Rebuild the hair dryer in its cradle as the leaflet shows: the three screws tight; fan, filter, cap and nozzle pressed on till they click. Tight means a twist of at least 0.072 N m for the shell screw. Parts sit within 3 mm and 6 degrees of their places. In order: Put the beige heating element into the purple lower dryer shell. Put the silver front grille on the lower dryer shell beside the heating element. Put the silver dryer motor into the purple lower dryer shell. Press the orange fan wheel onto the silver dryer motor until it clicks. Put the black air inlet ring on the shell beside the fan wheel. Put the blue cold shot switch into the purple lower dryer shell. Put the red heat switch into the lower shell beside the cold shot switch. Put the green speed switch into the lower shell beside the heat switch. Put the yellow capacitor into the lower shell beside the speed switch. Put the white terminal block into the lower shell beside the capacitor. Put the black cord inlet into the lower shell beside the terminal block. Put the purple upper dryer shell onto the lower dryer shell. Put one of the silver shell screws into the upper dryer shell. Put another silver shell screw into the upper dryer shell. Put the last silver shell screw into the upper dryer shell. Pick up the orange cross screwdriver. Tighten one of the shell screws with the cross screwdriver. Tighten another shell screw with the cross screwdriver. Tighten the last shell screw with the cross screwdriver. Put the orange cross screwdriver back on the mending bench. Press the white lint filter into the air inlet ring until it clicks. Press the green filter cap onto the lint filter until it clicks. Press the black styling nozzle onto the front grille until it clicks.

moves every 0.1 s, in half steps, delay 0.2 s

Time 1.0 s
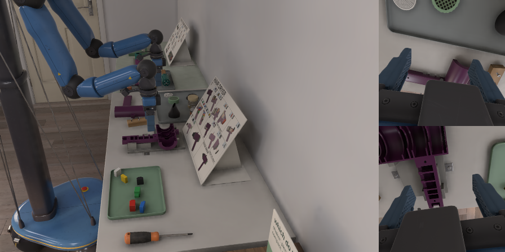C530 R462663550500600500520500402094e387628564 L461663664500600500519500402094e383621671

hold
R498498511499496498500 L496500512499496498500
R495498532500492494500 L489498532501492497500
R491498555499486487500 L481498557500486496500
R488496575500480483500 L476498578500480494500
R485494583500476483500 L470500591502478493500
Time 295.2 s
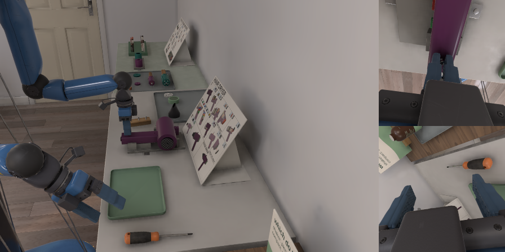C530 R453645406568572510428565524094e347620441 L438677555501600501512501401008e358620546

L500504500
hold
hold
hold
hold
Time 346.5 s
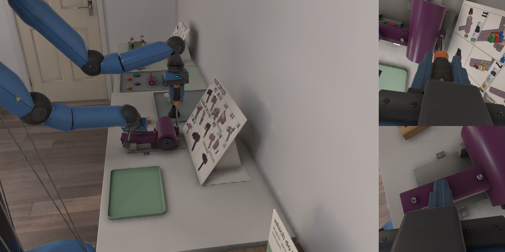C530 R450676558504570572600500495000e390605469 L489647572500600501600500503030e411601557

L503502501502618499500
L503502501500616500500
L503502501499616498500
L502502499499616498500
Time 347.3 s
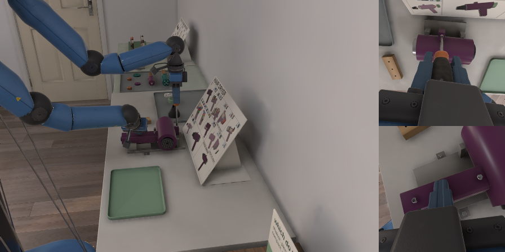C530 R450676558504570572600500495000e390605469 L489647572501600499482500402030e411601557

R495512498 L502502499499618498500
L502502499499618498500
L502502499500616500500
L502502499500616500500
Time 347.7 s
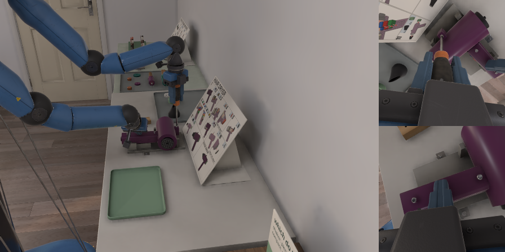C530 R450676558504570571600500495000e390606469 L489647572500600499412500452030e411601557

L500502500500616500500
L500502500499616498500
L500502500497616499500
L500502500498610501500
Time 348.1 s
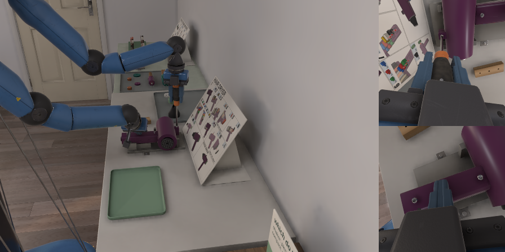C530 R450676558504570571600500495000e390606469 L489647572499600500408500538030e412601557

L500502500498568501500
L500502500498524501500
R496514495
hold
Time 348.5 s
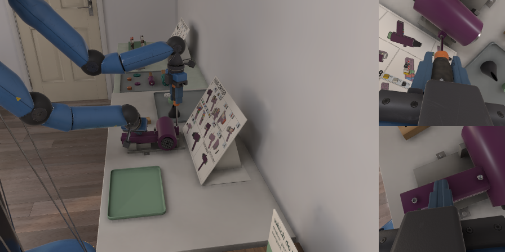C530 R450676558504570571600500495000e390606469 L489647572500600500448500585030e412601557

hold
L502494499501494502500
L502488499501482502500
L502490499498444501500
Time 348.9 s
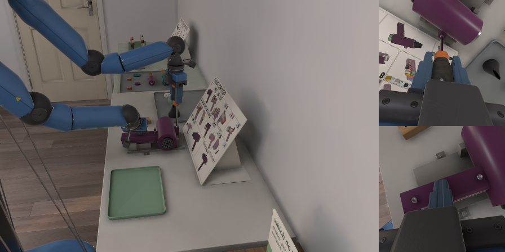C530 R450676558504570572600500495000e390606469 L489647572500600500447500585030e412601557

L503496501500406500500
L501500502501388502500
L501500502500384500500
L503500501500384500500
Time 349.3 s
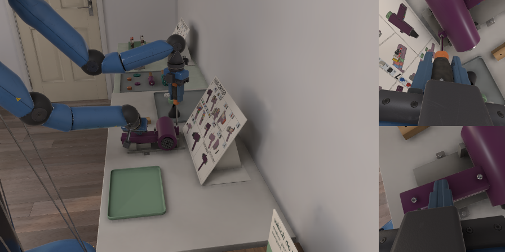C530 R450676558504570572600500494000e390606469 L489646572499600500408499539030e412600557

L502500499498386501500
L502500499498384501500
L501500502501384502500
L503500501501384502500
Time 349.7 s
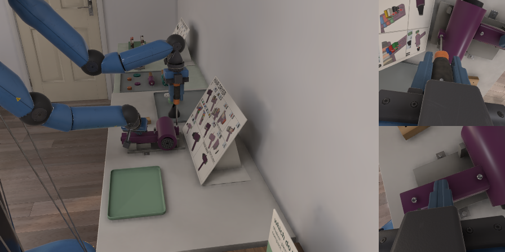C530 R450676558504570572600500495000e390606469 L489646571500600499411500454030e411601557

L503500501500384500500
L503500501500384500500
L501500502498386501500
L501500502498386501500
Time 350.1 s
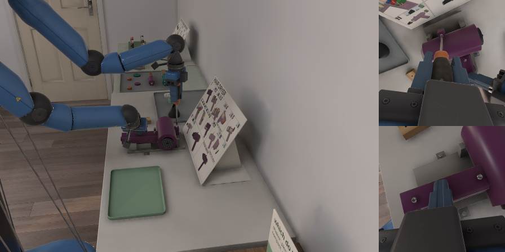C530 R450676558504570572600500495000e390606469 L489646572501600500479500402030e411601557

L501500502500384500500
L503500501500384500500
L502502499500384500500
L502502499498384501500
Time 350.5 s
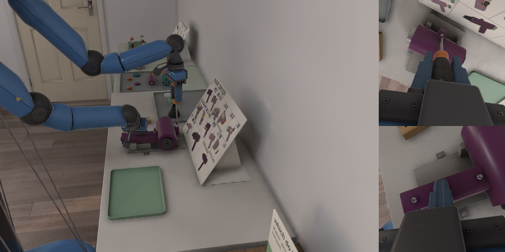C530 R450676558504570572600500495000e390606469 L489646572501600500562499422030e411601557

L501500502498384501500
R495512498 L501498502500386500500
L501500502501384502500
R495514498 L500504500498384501500
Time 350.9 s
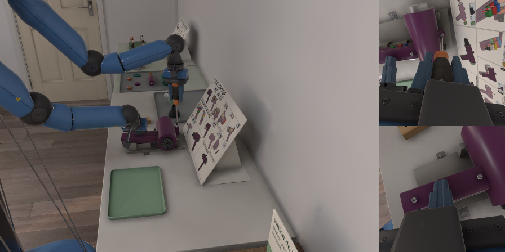C530 R450676558504570571600500495000e390606469 L489646572501600501600499498030e411601557

L500504500500392500500
L501508502500434500500
L503512501500486500500
L503508501500546500500
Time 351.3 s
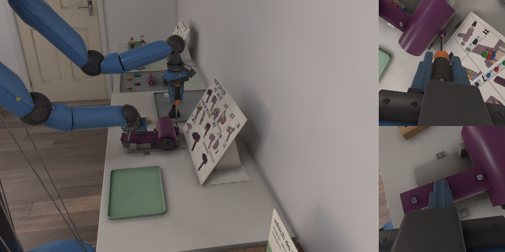C530 R450676558504570572600500495000e390606469 L489647572500600501576499565030e411601557

L500504500500592500500
R497512497 L500504500500612500500
L502504499500616500500
R497514497 L502504499500618500500
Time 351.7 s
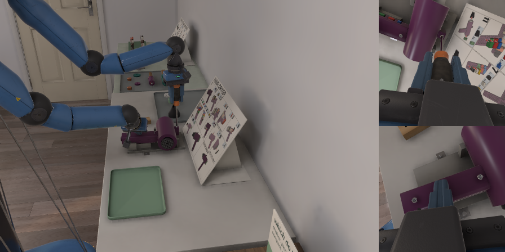C530 R450676558504570571600500495000e390606469 L489647572501600501599499514030e411601556

L503504501500618500500
L503504501500616500500
L502504499500616500500
L502504499500618500500
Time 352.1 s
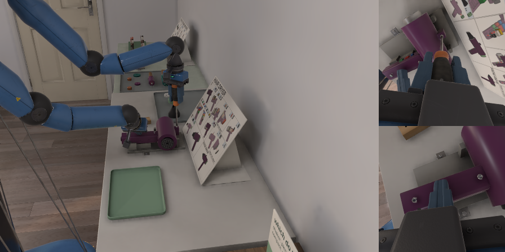C530 R450676558504570572600500495000e390606469 L489647572501600500573499432030e411601557

L502504499500618500500
L502504499500616500500
L502504499500616500500
L502504499500616500500
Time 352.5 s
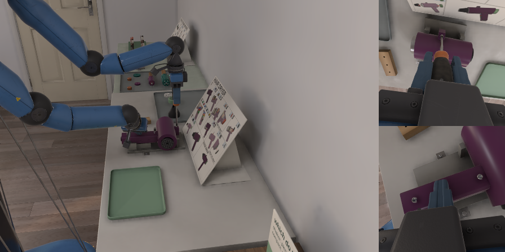C530 R450676558504570572600500495000e390606469 L489647572501600500493500400030e411601557

R495516498 L500504500500618500500
L500504500498618501500
L500504500498616501500
L502504499500616500500
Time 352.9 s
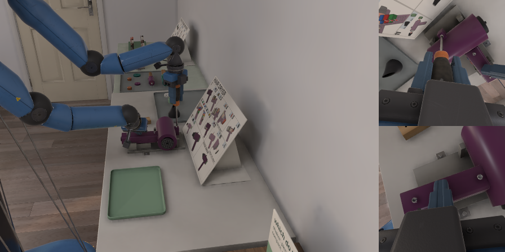C530 R450676558504570572600499494000e390606469 L489647572501600500418500443030e411601557

L500504500500618500500
L500504500498616501500
L501504502498616501500
L502504499501618502500
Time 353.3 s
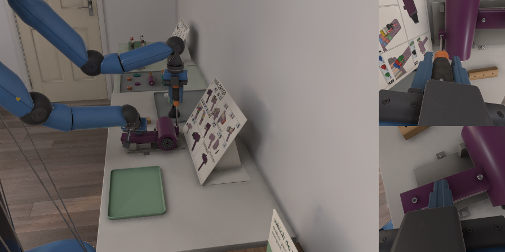C530 R450676558504570572600499494000e390606469 L489648572500600500404500528030e411601557

L502504499501610502500
L500504500498568501500
hold
hold
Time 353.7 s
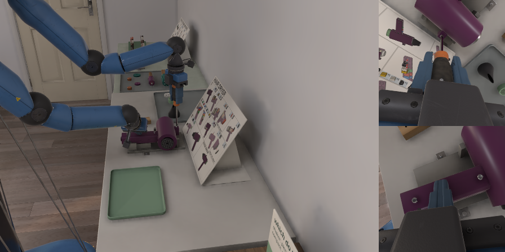C530 R450676558504570572600499494000e390606469 L489648572500600500448499585030e412601557

R497514497
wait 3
R495516498
hold
hold
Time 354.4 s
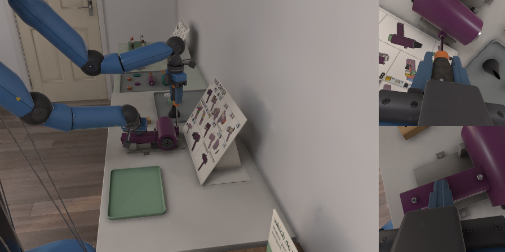C530 R450676558504570572600499494000e390605469 L489648572500600500449500586030e411601557

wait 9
L502496499499496503500
L503490501499482503500
L503490501498444501500
L503494501498406501500
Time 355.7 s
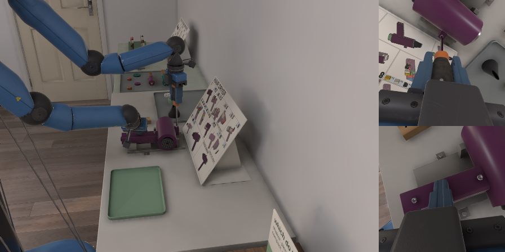C530 R450676558504570572600500494000e390605469 L489647572499600500444499583030e412601557

L500498500498388501500
L503500501501384502500
L503502501501384502500
L503500501500384500500
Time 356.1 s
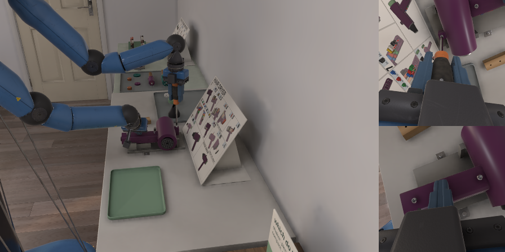C530 R450676558504570572600499494000e390605469 L489646572499600499402500518030e412601557

L503502501500384500500
L503500501500386500500
L503500501498386501500
L503500501498384501500
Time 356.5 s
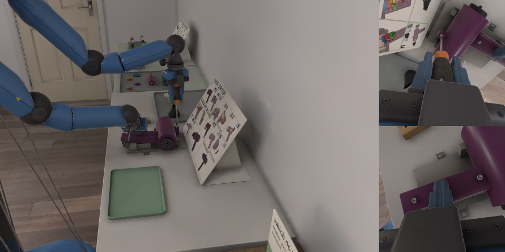C530 R450676558504570572600500494000e390605469 L489646572501600499424500436030e411601557

L503500503501384502500
L503500501501384502500
L503502501498384501500
L501502502498384501500
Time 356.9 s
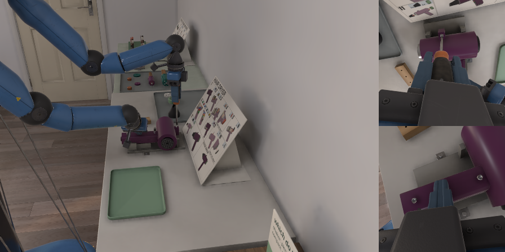C530 R450676558504570572600500495000e390605469 L489646572501600500501500400030e411601557

L501500502500384500500
L501500502500386500500
L503500501500386500500
L503500501498384501500
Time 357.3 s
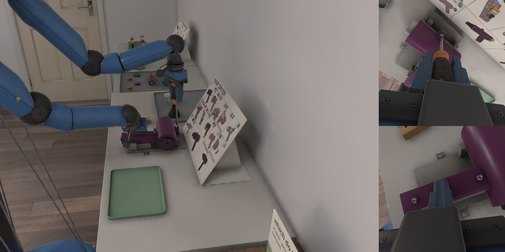C530 R450676558504570572600500494000e390605469 L489646572501600501578499437030e411601557

L501500502498384501500
L501502502500384500500
L500504500501384502500
L500506500500392500500
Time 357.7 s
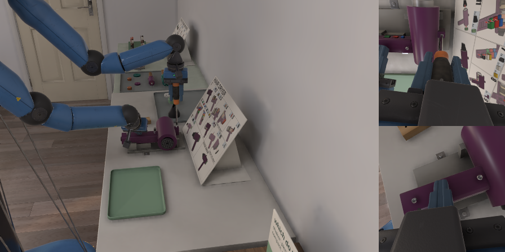C530 R450676558504570572600500495000e390605469 L489646572501600501598499520030e411601557

L503508501500434500500
L503512501500486500500
L503508501500546500500
L501504502500592500500
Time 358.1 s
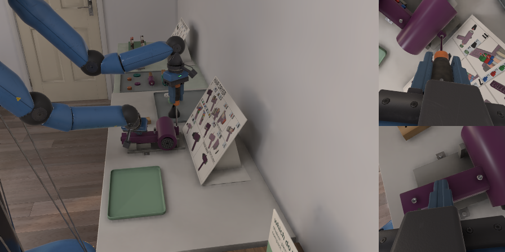C530 R450676558504570572600500494000e390605469 L489647572500600501577499564030e412601557

L501504502500612500500
L503504501500618500500
L503504501500618500500
L503504501500616500500
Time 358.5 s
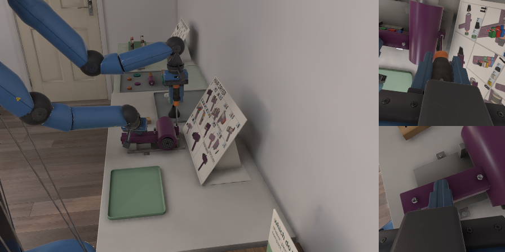C530 R450676558504570572600499494000e390605469 L489648572501600501600499491030e411601557

L503504501500616500500
L502504499500618500500
L502504499500616500500
L502504499500616500500
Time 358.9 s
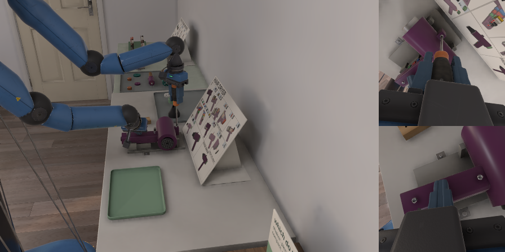C530 R450676558504570572600499495000e390605469 L489648572501600500556500417030e411601557

L502504499500618500500
L503504501500618500500
L503504501500616500500
L502504499500616500500
